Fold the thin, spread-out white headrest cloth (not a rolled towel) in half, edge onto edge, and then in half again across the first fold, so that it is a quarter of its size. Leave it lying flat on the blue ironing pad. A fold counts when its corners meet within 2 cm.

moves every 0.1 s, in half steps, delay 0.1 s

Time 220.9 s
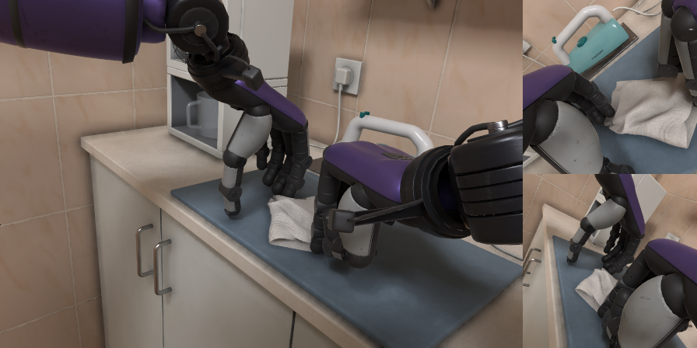C522 R530586392483591538484459590000t537577641i530584718m511576630r483570616l461568605e636478265 L507583428494600504427498432100t526482718i537355719m507355719r478354713l452351691e373500353

L494454463499498499500
L498470445497496497500
L503484433497496497500
L506490431496494499500
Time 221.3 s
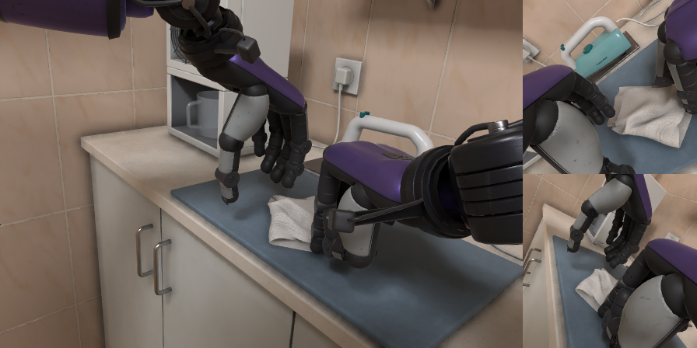C522 R530586392483591538484459590000t537577641i530584718m511576630r483570616l461568605e636478265 L506574421496600504428500430100t526482718i537355720m507355719r478354713l452351691e368494353

L507494429494494500500
L507500429494496500500
L507506435493496499500
Ri499500500 L506514442494496500500
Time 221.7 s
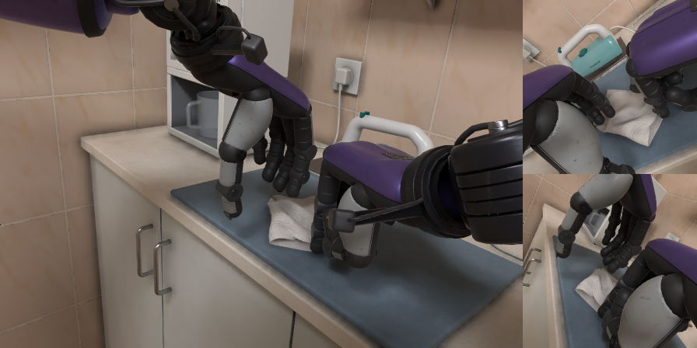C522 R530586392483591538484459590000t537577641i530584718m511576630r483570616l461568605e636478265 L507573406499600503432502427100t526482718i537355720m507355719r478354713l452351691e364490353

L505520452494496500500
L505520463
L502512477
L503504489
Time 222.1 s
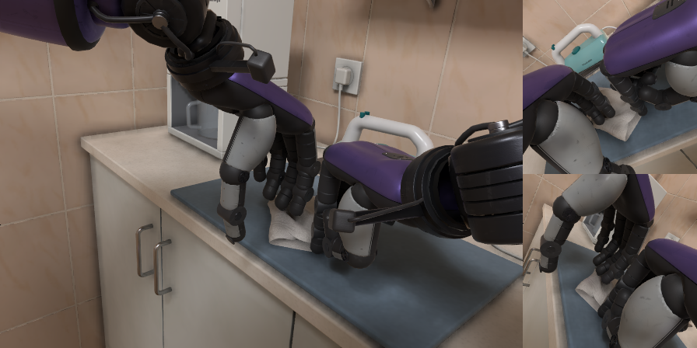C522 R530586392483591538484459590000t537577641i530584718m511576630r483570616l461568605e636478265 L509577395501600502434502425100t526482718i537355720m507355719r478354713l452351691e363491353

L501500496497500503500
hold
hold
L500506497
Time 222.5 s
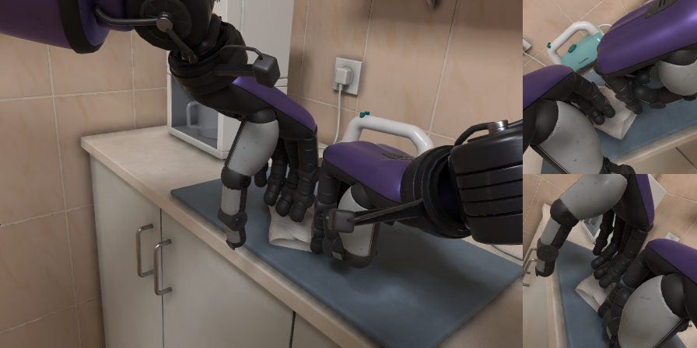C522 R530586392483591538484459590000t537577641i530584718m511576630r483570616l461568605e636478265 L509578394499600500434500425100t526482718i537355720m507355719r478354713l452351691e365491353

L500516497499500499500
L500522497
R501504499 L499522499
L500518497
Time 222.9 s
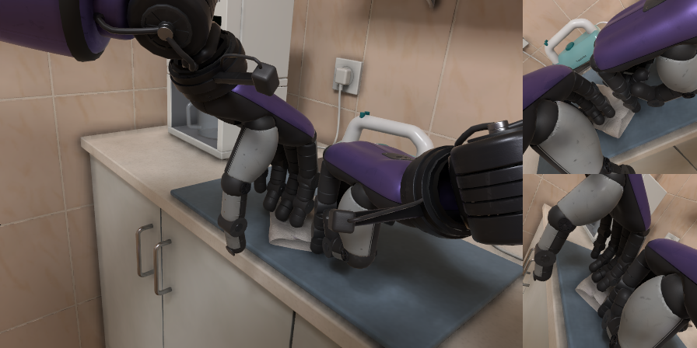C522 R530586392483591538484459590000t537577641i530584718m511576630r483570616l461568605e636478265 L509581394500600499434499425100t526482718i537355720m507355719r478354713l452351691e365493353

R501502496 L500514497
L500508497
R501502499
hold
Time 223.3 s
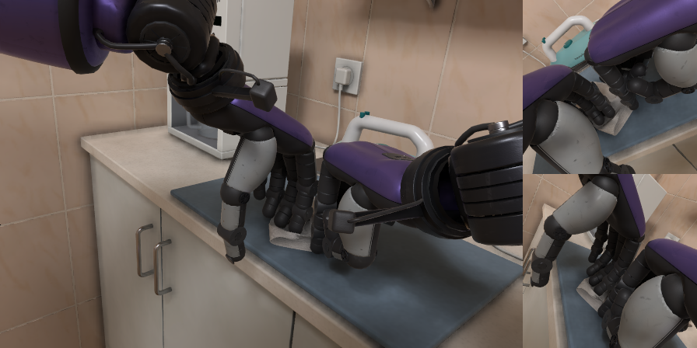C522 R530586392483591538484459590000t537577641i530584718m511576630r483570616l461568605e636478265 L509583394500600500434500425100t526482718i537355720m507356719r478354713l452351691e365494353

R501504499 Lm501498501
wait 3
L500500497
L500498497
hold
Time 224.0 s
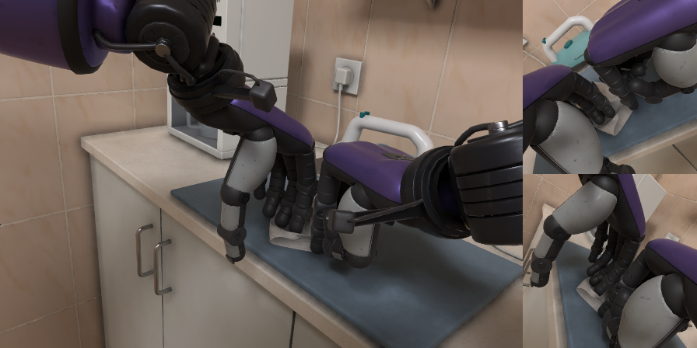C522 R530586392483591538484459590000t537577641i530584718m511576630r483570616l461568605e636478265 L509583394500600500434500425101t526482718i537355720m507355719r478354713l452351691e365494353

hold
L500498497m500499500
hold
Lm499499500
Lm499500500
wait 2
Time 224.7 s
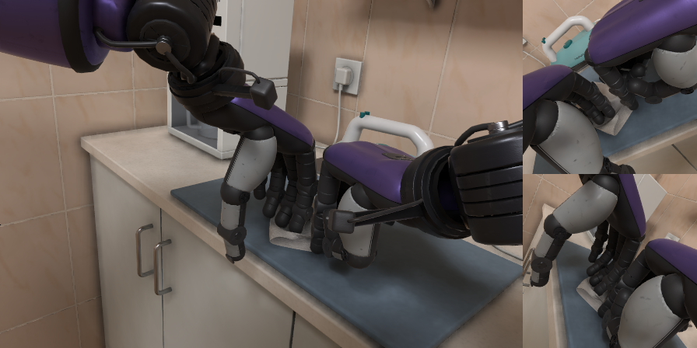C522 R530586392483591538484459590000t537577641i530584718m511576630r483570616l461568605e636478265 L509583394500600500434500425101t526482718i537355720m507354719r478354713l452351691e365494353

L491500497500502500500
L483500497500506500500
L477498500500508500500m500501500
L477500500497508500500
L480500497497508500500m501501500
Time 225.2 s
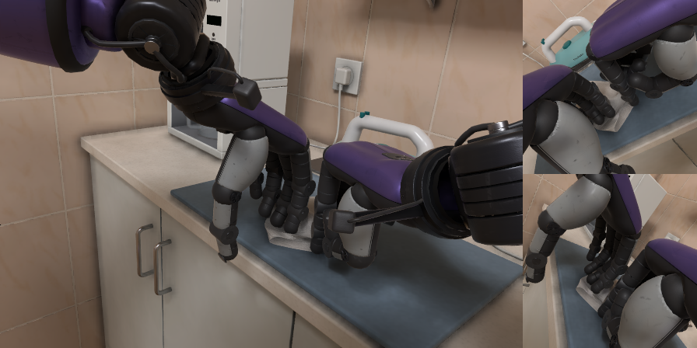C522 R530586392483591538484459590000t537577641i530584718m511576630r483570616l461568605e636478265 L506583394500600500431500427101t526482718i537355720m507354719r478354713l452351691e361494354

L482500499500506500500
L487498499
L494500497499500501500
hold
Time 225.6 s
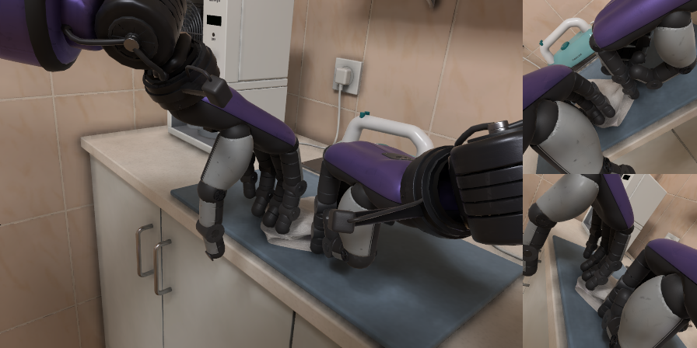C522 R530586392483591538484459590000t537577641i530584718m511576630r483570616l461568605e636478265 L502583394501600500428501431101t526482718i537355720m507355719r478354713l452351691e356495354

hold
hold
Lm499500500
R501500496 L499494499
R501488493 L499482499
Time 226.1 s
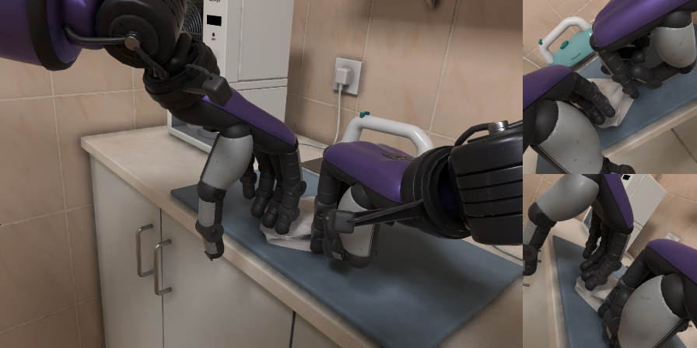C522 R530586392483591538484459590000t537577641i530584718m511576630r483570616l461568605e636478265 L502583394500600499428500431101t526482718i537354720m507355719r478354713l452351691e356495354

R506474491i500499500 L499468504500500500500i499501499
R521454490499498499500 L496452518501502499500
R537448488496494496500e500464472 L495448534503502497500
R552456495493490493500i500501500e493452473 L495458554504502496500i501499501
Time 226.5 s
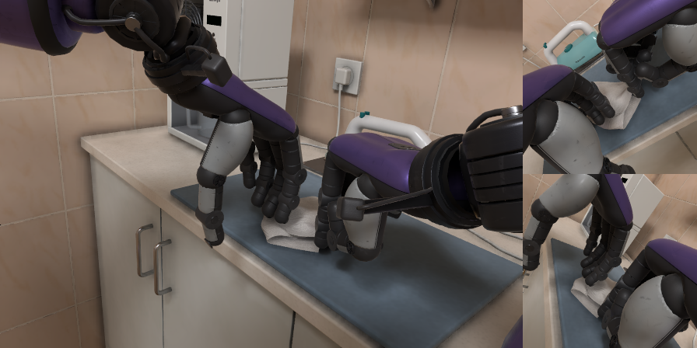C522 R532581391483591538483459590000t537577641i530583718m511576630r483570616l461568605e637475260 L502577396500600500427500431100t526482718i536356719m507355719r478354713l452351691e355492354

R562470505491488492500e477428489 L497474567506504494500
R568478519491486492500e461410509 L494484575507504493500
R574478527491486489500i500499500 L494484575507504493500
R578480534490488487500i500498500 L495486568507504493500
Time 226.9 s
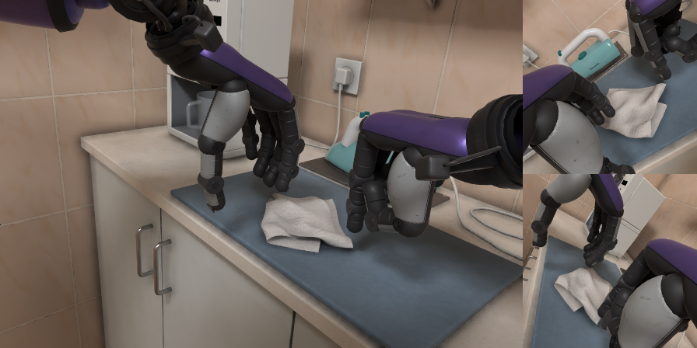C522 R544575391483593533473464589000t537577641i530584718m511576630r483570616l461568605e637465250 L501571411503600503425504434101t526482718i537355720m507355719r478354713l452351691e355492354

R577482538490488487500i500499500 L495490559507502493500
R569486541491490489500i500501500 L497494550506502494500
R559488540493492490500 L498494540506502494500
R546494530496496490500 L500494525
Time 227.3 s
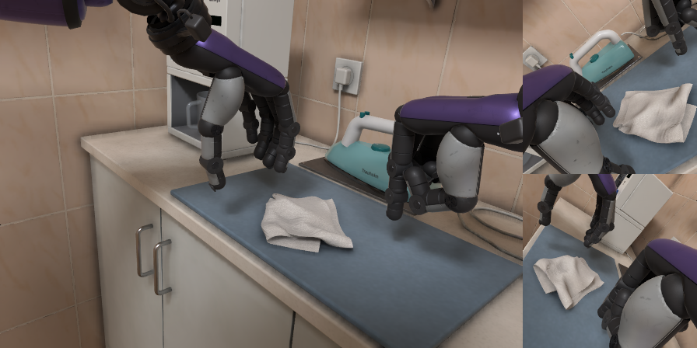C522 R560572399485596525461471587000t537577641i530582717m511576630r483570616l461568605e625445256 L500569425506600504423507437101t526482718i537355720m506355719r478354713l452351691e356496354

R533496524497498492500 L499498516504500499500
R520498511498500493500i499503501 L499500507
hold
hold
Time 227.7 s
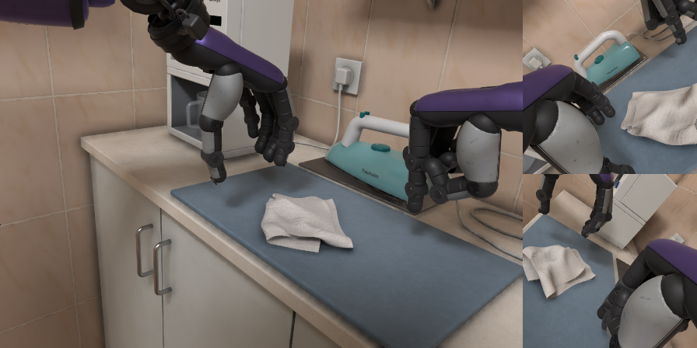C522 R568571405488597521456476587000t537577641i531581717m511576630r483570616l461568605e616438263 L501568430507600505422509438101t526482718i537355720m506355719r478354713l452351691e356497355

L500496497501500499500
L500498497
R497498497
R486498497503504503500
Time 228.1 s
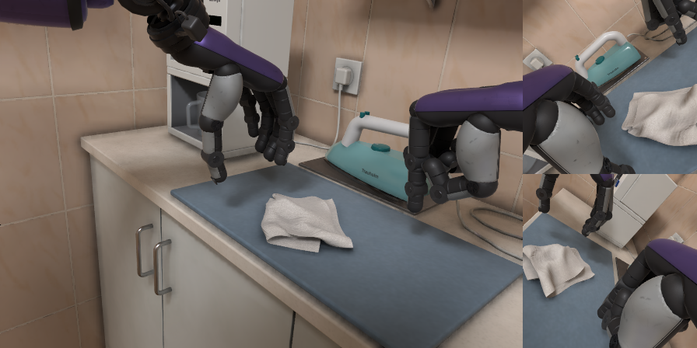C522 R568571405490597521456476587000t537577641i530582717m511576630r483570616l461568605e616438263 L501568430508600506422510438101t526482718i537355720m506355719r478354713l452351691e356497355

R470500496504508507500
R456508494507510510500
R443512495510512513500
R442516494513514513500
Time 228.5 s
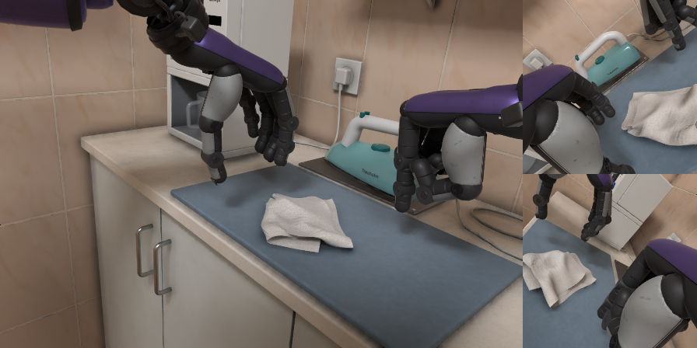C522 R562572405486596524462473588000t537577641i530582717m511576630r483570616l461568605e621444261 L501568430508599506422510438101t526482718i537355720m507355719r478354713l452351691e356497355

R443518492513514513500
R445522491513514513500e553632518
R449528492514514511500e534610528
R460532495513510510500e518586537
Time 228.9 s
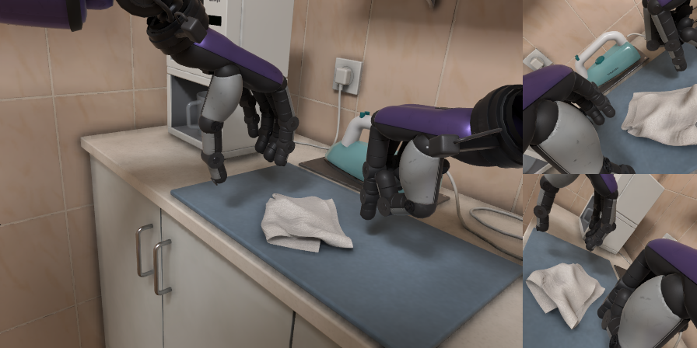C522 R549577405484593532475465590000t537577641i530582717m511576630r483570616l461568605e634466259 L501568430508599506422510438101t526482718i537355720m506355719r478354713l452351691e356497355

R476534496e509568534
R491530497e503556531
R497524497e502540524
Re496526524
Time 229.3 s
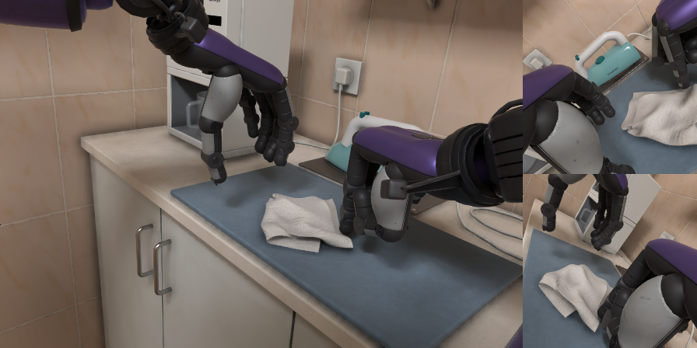C522 R543584404483591537480460589000t537577641i530582717m511576630r483570616l461568605e637478263 L500569430508599506422510438101t526482718i537355720m507355719r478354713l452351691e356497355

R501502496
R501496499501500501500
hold
R500498497
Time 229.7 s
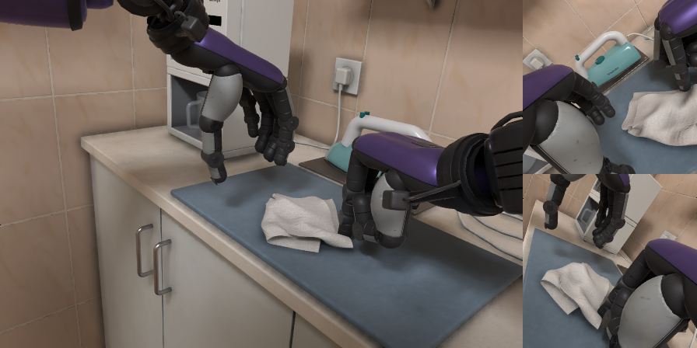C522 R543586405482591538480459589000t537577641i530582717m511576630r483570616l461568605e638480262 L501568430508600506422510438101t526482718i537355720m506355719r478354713l452351691e356497355

hold
R500500497
R501502499
R501502499
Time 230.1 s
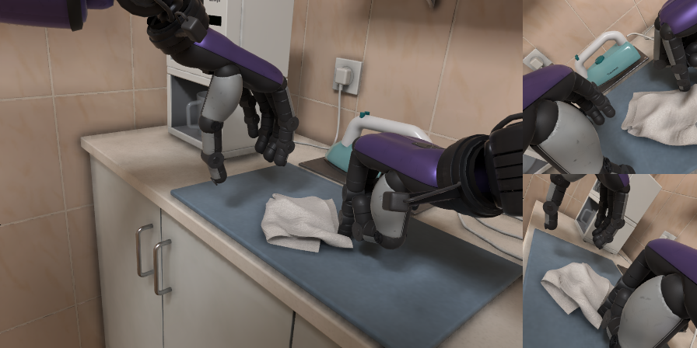C522 R543586404481591538480459589000t537577641i530582717m511576630r483570616l461568605e638481262 L501568430508600506422510438101t526482718i537355720m507355719r478354713l452351691e356497355

Ri500503501
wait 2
R500500494i499504501
R500500489
R500500483i499504501
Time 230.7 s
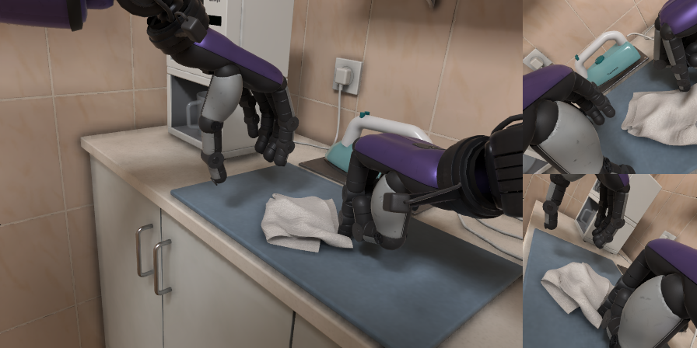C522 R543586404481591538480459589000t537577641i531582717m511576630r483570616l461568605e638481262 L501568430508600506422510438101t526482718i537355720m507355719r478354713l452351691e356497355

R500500483i499504501
R500500483
R500500483
R500500483i499505501
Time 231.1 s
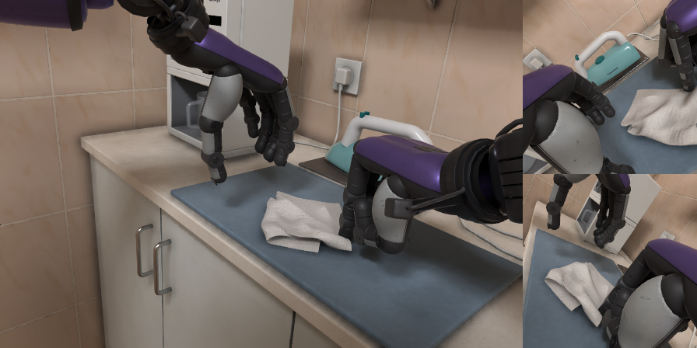C522 R543586402481590538481458589000t537577641i530583718m511576630r483570616l461568605e639482260 L501568430508600506422510438101t526482718i537355720m506355719r478354713l452351691e356497355

R500502483
R500502486i499505502
Ri499506502
R500500494i499505501
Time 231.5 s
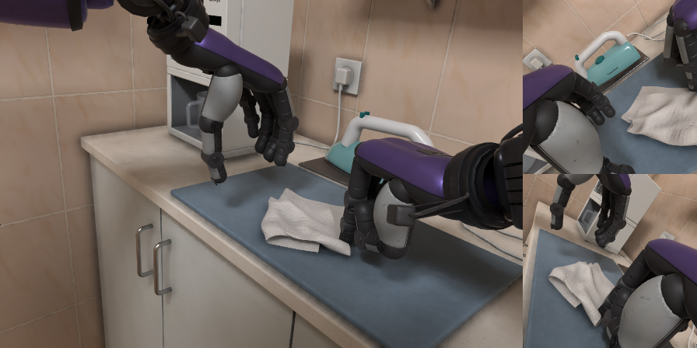C522 R543586399481590539481458589000t537577641i530584718m511576630r483570616l461568605e640483258 L501568430508600506422510438101t526482718i537355720m506355719r478354713l452351691e356497355

Ri499502500
hold
Ri499504501
hold
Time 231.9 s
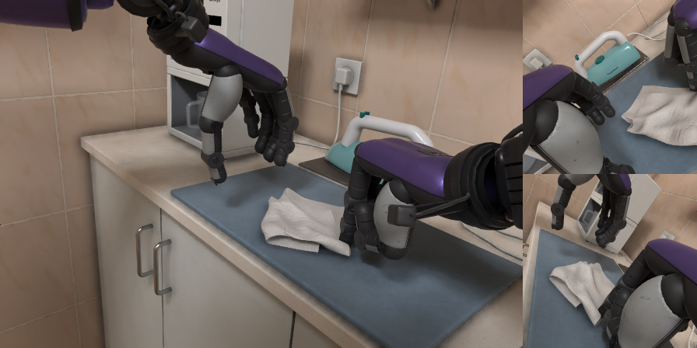C522 R542586399481591538480458589000t537577641i530584718m511576630r483570616l461568605e640483257 L501568430508600506422510438101t526482718i537355720m507355719r478354713l452351691e356497355

R501490499
R507472504
R517462520496498499500i499503501
R529460545489496497500i500502501
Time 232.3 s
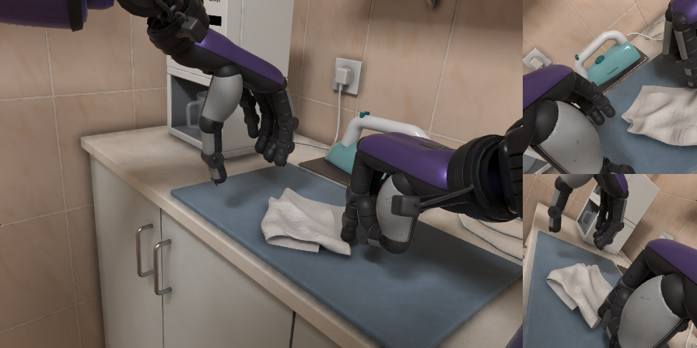C522 R543583400481591538480459589000t537577641i530583718m511576630r483570616l461568605e640482257 L501568430508600506422510438101t526482718i537355720m506355719r478354713l452351691e356497355

R532466565484494496500i500501500
R531470572486494495500i500499500
R529476570489496495500
R528478572490498493500
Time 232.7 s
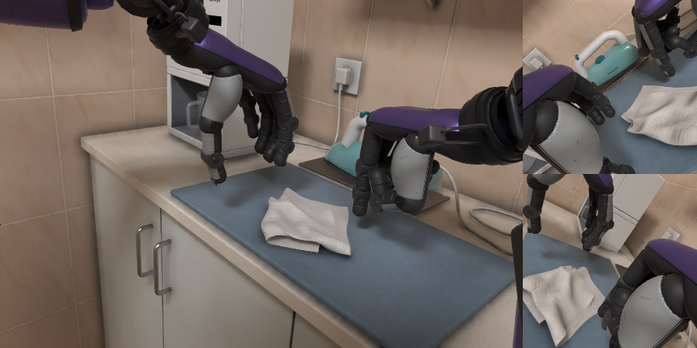C522 R550578413480594527475469592000t537577641i530585718m511576630r483570616l461568605e629461266 L500569430508600506422510438101t526482718i537355720m506355719r478354713l452351691e356497355

R522482575493500493500
R514486572496500493500
R509492562498500493500
R508494549500502494500
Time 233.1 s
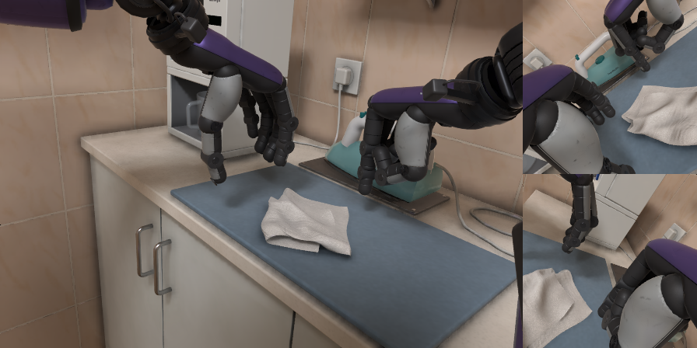C522 R555575428481596519471476593000t537577641i530584718m511576630r483570616l461568605e609444283 L500568430508599506422510438101t526482718i537355720m506355719r478354713l452351691e356497355

R505496535
R500498517
R499500501504502499500
hold
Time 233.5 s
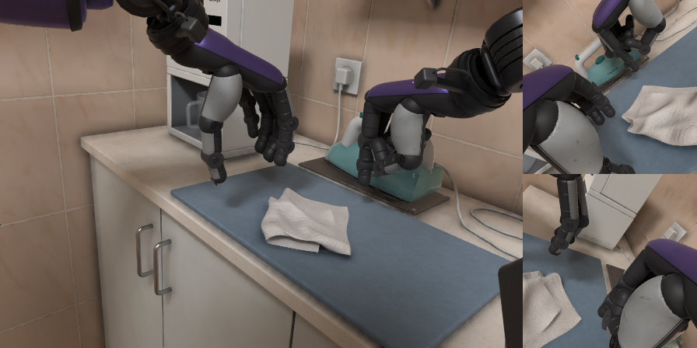C522 R555574435483597518471478593000t537577641i530584718m511576630r483570616l461568605e599442291 L501568430508599506422510438101t526482718i537355720m506355719r478354713l452351691e356497355

hold
L521498495497498509500
L545502494496494516500
L563506489496494521500
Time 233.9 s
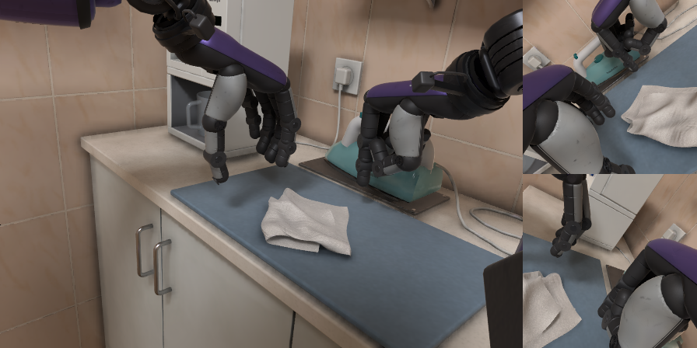C522 R555574435483597519471476593000t537577641i530584718m511576630r483570616l461568605e601443290 L503568430504600504423506437101t526482718i537355720m506355719r478354713l452351691e359497354

L563512489499494521500
L559514491499494518500
L558530489502494513500
R501498499 L556548485504496507500
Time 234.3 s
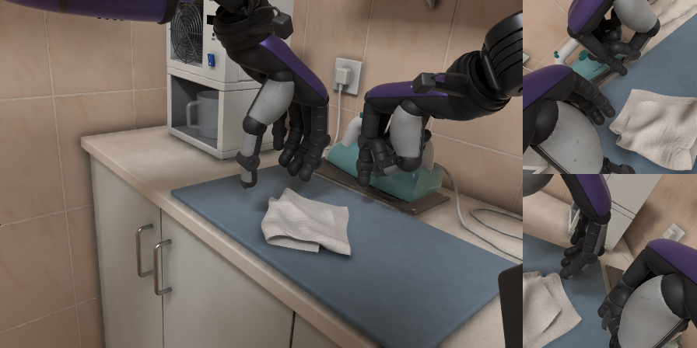C522 R555574435483597520471476593000t537577641i530584718m511576630r483570616l461568605e602444290 L515572428489599497426490434101t526482718i537355720m506355719r478354713l452351691e388495348

L538548487507498504500
L515532493
L500512497
hold
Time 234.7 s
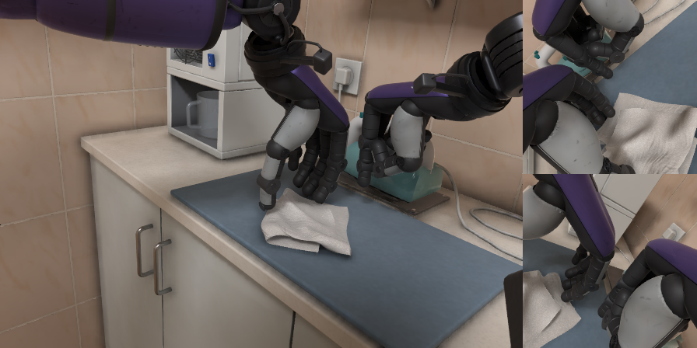C522 R555575435483597519471476593000t537577641i530584718m511576630r483570616l461568605e602444290 L522581426485599498427487433101t526482718i537355720m506355719r478354713l452351691e402500343

hold
hold
hold
hold
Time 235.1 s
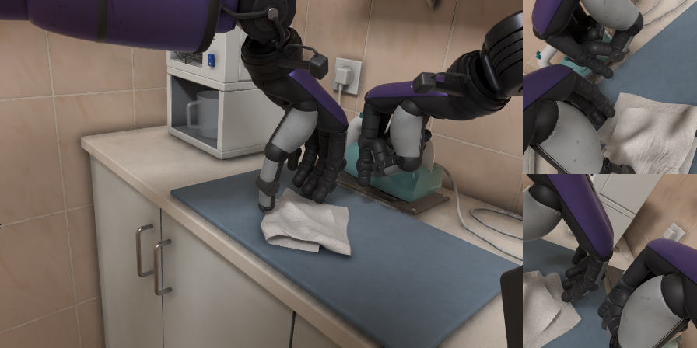C522 R555575435483597519471476593000t537577641i530584718m511576630r483570616l461568605e602443290 L522581427486599500427489433101t526482718i537355720m506355719r478354713l452351691e400500344

hold
L500498494
hold
hold
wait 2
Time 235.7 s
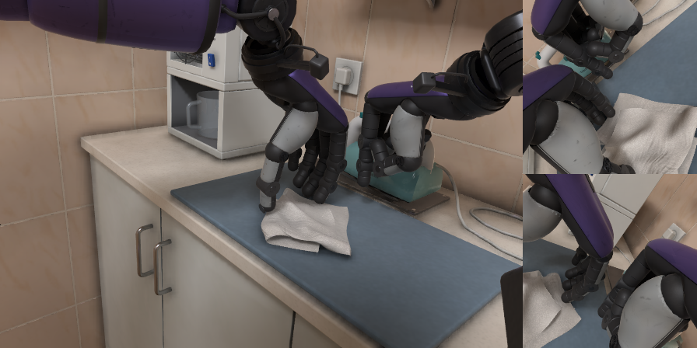C522 R555575435483597519471476593000t537577641i530584718m511576630r483570616l461568605e602443290 L522581426486599500427489433101t526482718i537355720m506355719r478354713l452351691e400500344

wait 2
L497498497
hold
L499500496
hold
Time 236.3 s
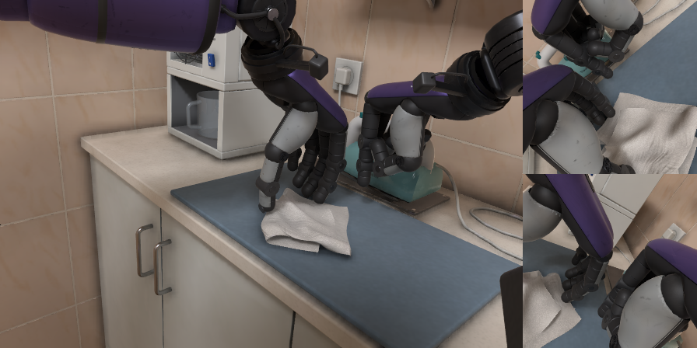C522 R555575435483597519471476593000t537577641i530584718m511576630r483570616l461568605e602443290 L522582427486599499427489433101t526482718i537355720m506355719r478354713l452351691e400500344

hold
hold
L499498496
hold
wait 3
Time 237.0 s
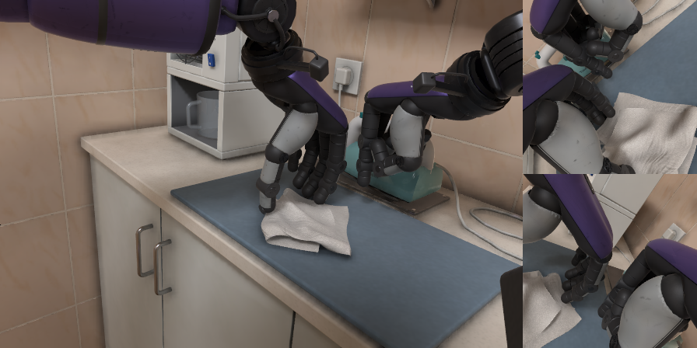C522 R555575435483597519471476593000t537577641i530584718m511576630r483570616l461568605e602443290 L522582427486599500427489433101t526482718i537355720m506355719r478354713l452351691e400500344

L499498496
Li499501499
L499500496
hold
hold
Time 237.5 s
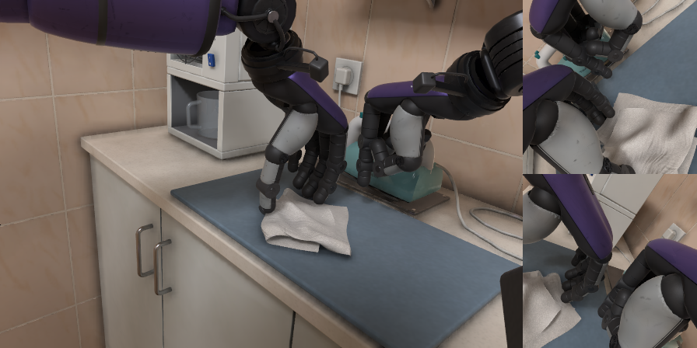C522 R555575435483597519471476593000t537577641i530584718m511576630r483570616l461568605e602443290 L522582426486599500427489433100t526482718i536355719m506355719r478354713l452351691e400500344

hold
hold
L496498496i501499501
L493498496500498500500
L487498496500496500500
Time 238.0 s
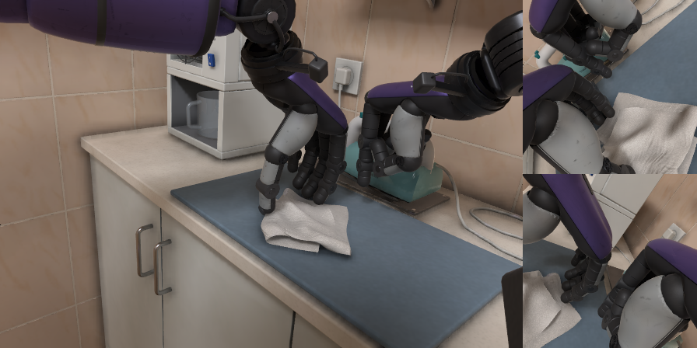C522 R555575435483597519471476593000t537577641i530584718m511576630r483570616l461568605e602443290 L522582426486599500427490432101t526482718i537355719m506355719r478354713l452351691e400500344

L486500495500494500500
L486498497500494500500i500501500
L486498497499496501500i499502500
L489498497499496501500
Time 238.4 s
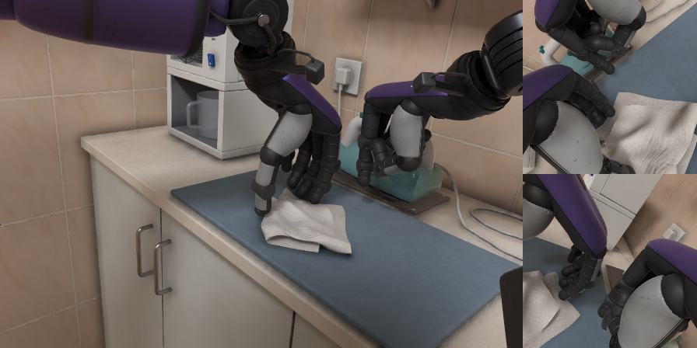C522 R555575435483597519471476593000t537577641i530584718m511576630r483570616l461568605e602443290 L519582426487599500430491429101t526482718i537354720m506355719r478354713l452351691e396499346

L494498494499498501500
Li500502500
hold
hold
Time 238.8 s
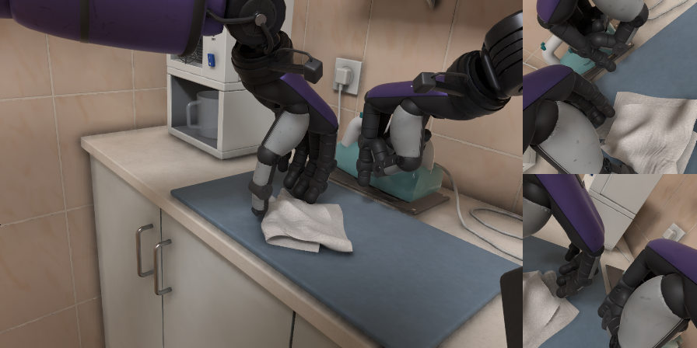C522 R555574435483597519471476593000t537577641i530584718m511576630r483570616l461568605e602443290 L518582426487599499431490429101t526482718i537354720m506355719r478354713l452351691e395499346

L497500494i500502499
L493500493500502500500
L490500490
L487498490499504501500
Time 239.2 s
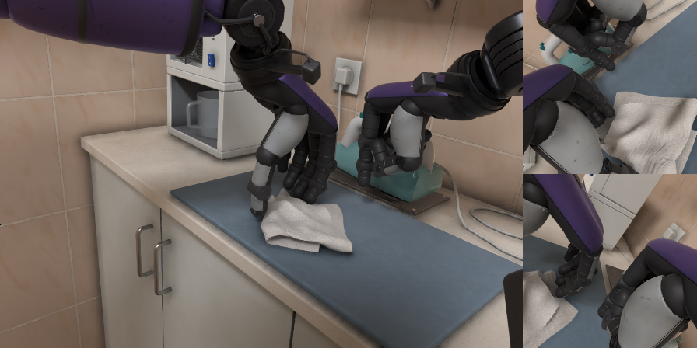C522 R555575435483597519471476593000t537577641i530584718m511576630r483570616l461568605e602443290 L518583426487599500430491429100t526482718i537355719m506355719r478354713l452351691e394499346

L489498489
L489500489499502501500
L490500490499502501500i500501501
hold
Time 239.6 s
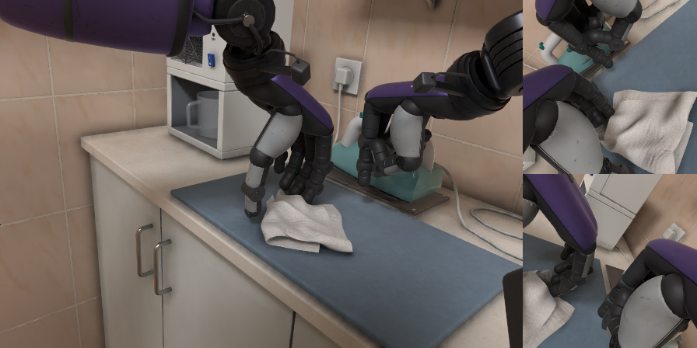C522 R555575435483597519471477593000t537577641i530584718m511576630r483570616l461568605e601443290 L515583424487599500429491431101t526482718i537355719m506355719r478354713l452351691e390498348

Li500502501
Li500503500
hold
L500502497
L507502501499498501500
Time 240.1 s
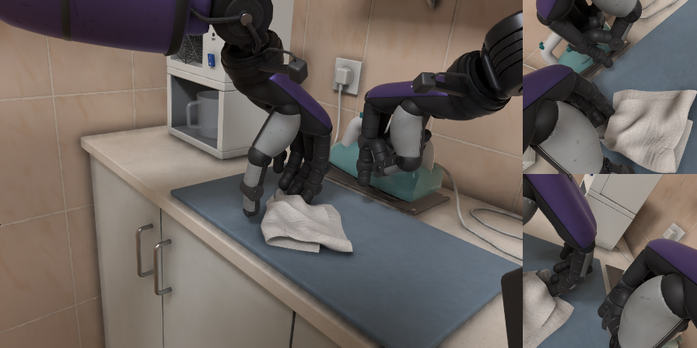C522 R555575435483597519471476593000t537577641i530584718m511576630r483570616l461568605e602443290 L515582424487599500428490431101t526482718i537355720m506355719r478354713l452351691e389498348

L511502503499496501500
L514502505500496503500
L514502505i501497500
L517502503501502501500i501496500
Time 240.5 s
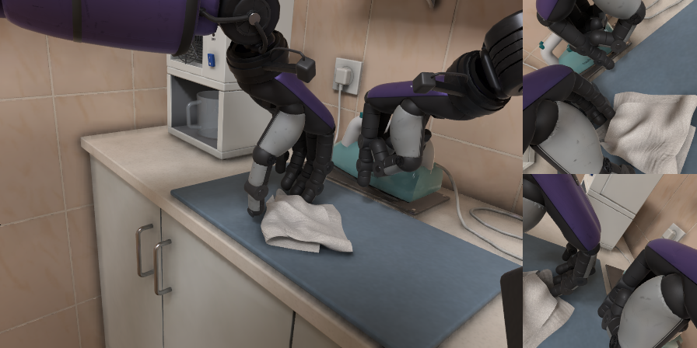C522 R555574435483597519471476593000t537577641i530584718m511576630r483570616l461568605e602443290 L517583425487599499430490430098t526482718i536360719m506355719r478354713l452351691e393499347

L518502501501504501500i501494500
L520500500500506500500i501494500
L517500497501506499500
L507502496i501495501
